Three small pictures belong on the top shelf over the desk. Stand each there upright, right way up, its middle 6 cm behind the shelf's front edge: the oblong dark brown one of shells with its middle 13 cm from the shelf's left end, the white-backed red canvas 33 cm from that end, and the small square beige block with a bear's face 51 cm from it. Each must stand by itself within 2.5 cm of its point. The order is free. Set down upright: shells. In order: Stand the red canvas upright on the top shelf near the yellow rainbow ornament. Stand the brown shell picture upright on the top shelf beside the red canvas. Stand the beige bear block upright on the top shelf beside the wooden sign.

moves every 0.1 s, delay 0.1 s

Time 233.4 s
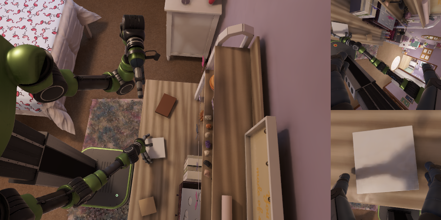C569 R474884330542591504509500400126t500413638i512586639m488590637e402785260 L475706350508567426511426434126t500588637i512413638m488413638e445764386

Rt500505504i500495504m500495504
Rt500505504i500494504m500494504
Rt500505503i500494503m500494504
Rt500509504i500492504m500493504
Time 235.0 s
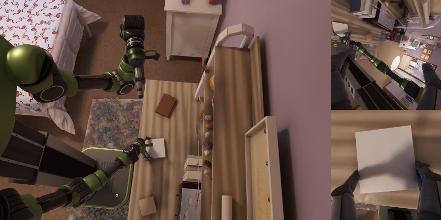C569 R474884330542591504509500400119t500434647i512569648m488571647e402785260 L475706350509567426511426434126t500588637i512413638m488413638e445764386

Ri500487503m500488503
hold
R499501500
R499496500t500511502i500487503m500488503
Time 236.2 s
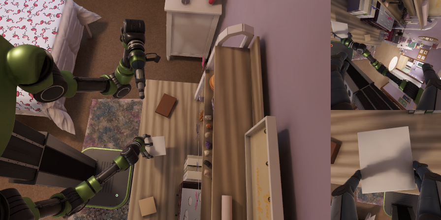C569 R475859329540590514509512401109t500439648i512564649m488566649e393788249 L476712350510563423513422439126t500588637i512413638m488413638e440768384

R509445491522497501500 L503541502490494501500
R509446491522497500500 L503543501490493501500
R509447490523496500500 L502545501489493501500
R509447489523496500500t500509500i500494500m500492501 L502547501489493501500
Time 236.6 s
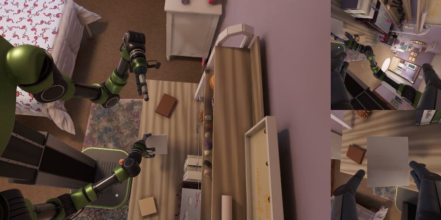C569 R478839326538584539512538408097t500445649i512558650m488562650e387789243 L478726351516553417519415450126t500588637i512413638m488413638e425779375

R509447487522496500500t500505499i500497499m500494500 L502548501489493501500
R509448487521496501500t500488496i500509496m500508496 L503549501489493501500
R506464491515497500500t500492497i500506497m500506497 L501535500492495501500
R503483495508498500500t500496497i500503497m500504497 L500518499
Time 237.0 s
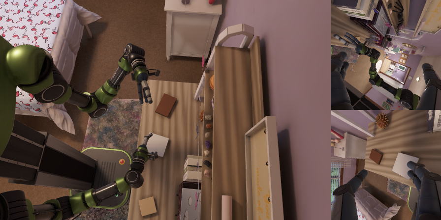C569 R481818323534569563516562423101t500443647i512559648m488562648e385789241 L479744351523539411524409466126t500588637i512413638m488413638e406787362

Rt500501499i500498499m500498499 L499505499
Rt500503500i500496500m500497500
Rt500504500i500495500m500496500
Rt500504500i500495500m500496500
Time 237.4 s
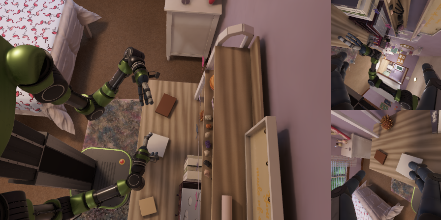C569 R482817322534568565517564425096t500445646i512557647m488560647e385789241 L479746351524539411524409467126t500588637i512413638m488413638e405787361

Rt500504500i500495500m500496500
R498500499t500495500i500503500m500499500
Rt500485500i500513500m500509500
Rt500478500i500520500m500517500
Rt500475495i500525495m500523495
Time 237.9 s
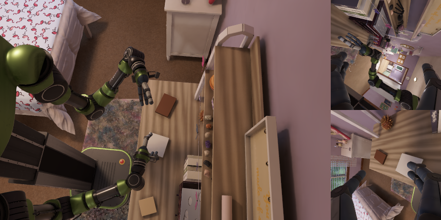C569 R482817322534568565517564425099t500442646i512557647m488559647e385789241 L479745351524539411524409467126t500588637i512413638m488413638e405787361

Rt500474488i500526488m500525488
hold
hold
Ri500504497
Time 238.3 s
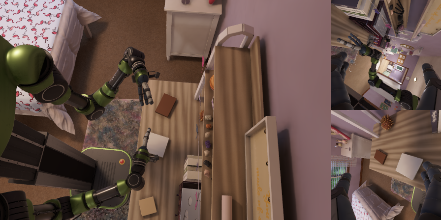C569 R482817322534568565517564425126t500411637i512587638m488587638e385789241 L479745351524539411524409467126t500588637i512413638m488413638e405787361

hold
hold
R499502499499498498500t500497498i500503498m500503498
R499503500498496495500
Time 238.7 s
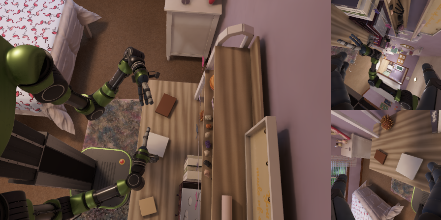C569 R482817322534568565517564425126t500408634i512591635m488591635e385789241 L479745351524539411524409467126t500588637i512413638m488413638e405787361

R499504500496494492500
R499505500494492489500
R499507500492489487500
R499508500491487485500
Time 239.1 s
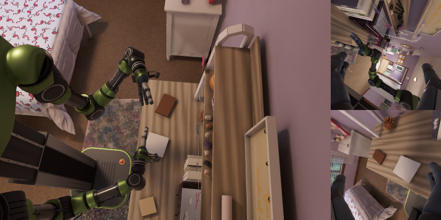C569 R482818323536568564529557423126t500405633i512592634m488593634e386789241 L479745351524539411524409467126t500588637i512413638m488413638e405787361

R499508500491486484500
R499508499491486484500
R499507500491485484500
R498508500491485484500
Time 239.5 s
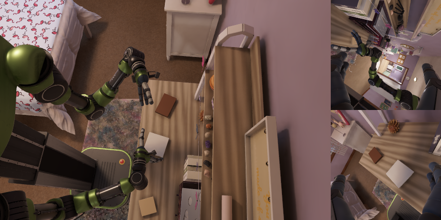C569 R482821323538567563552541425126t500405633i512592634m488593634e389789242 L479745351524539411524409467126t500588637i512413638m488413638e405787361

R498508500491484485500
R498508499492484485500
R498507499492484485500
R498508499492484485500
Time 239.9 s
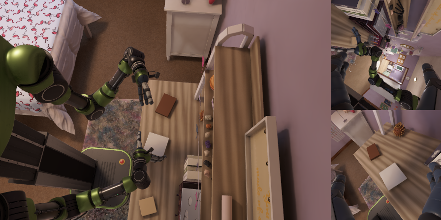C569 R481824323539566564572521434126t500405633i512592634m488593634e392788244 L479745351524539411524409467126t500588637i512413638m488413638e405787361

R498508500493484485500
R498508500493483486500
R497508500493483486500
R497509499493482486500
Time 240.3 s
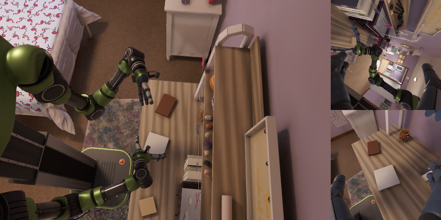C569 R481826323538565566586501449126t500405633i512592634m488593634e394788245 L479745351524539411524409467126t500588637i512413638m488413638e405787361

R497509499493482486500
R498509499493482487500
R497509499493482487500
R497509499493482487500
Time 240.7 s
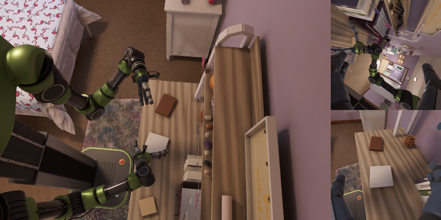C569 R480829323534564569594482470126t500405633i512592634m488593634e397788246 L479745351524539411524409467126t500588637i512413638m488413638e405787361

R497509498494482487500
R498510498494482487500
R498510498494482487500
R498511498493482487500
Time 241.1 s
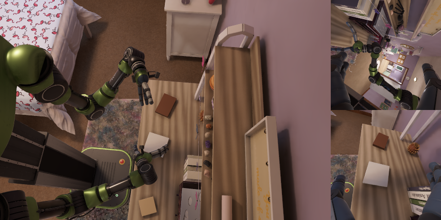C569 R480833323529564571593465493126t500405633i512592634m488593634e400787247 L479745352524539411524409467126t500588637i512413638m488413638e405787361

R498511498494482487500
R498511498494482486500
R499511498494482486500
R499512498494482486500
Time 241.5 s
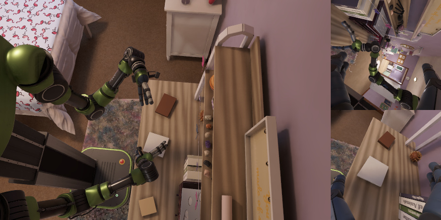C569 R479836322524565572585450517126t500405633i512592634m488593634e402787249 L479745352524539411524409467126t500588637i512413638m488413638e405787361

R500512498494482486500
R500512498494482486500
R500511498494482486500
R500511498494483485500
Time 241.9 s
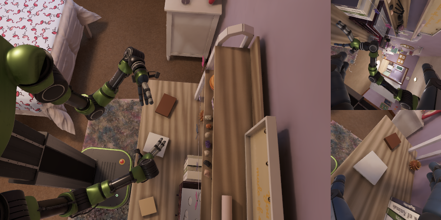C569 R479841322518566572566437541126t500405633i512592634m488593634e403786250 L479745352524539411524409467126t500588637i512413638m488413638e405787361

R500511498494483485500
R500512498494483485500
R501512498494483485500
R501511499494483485500
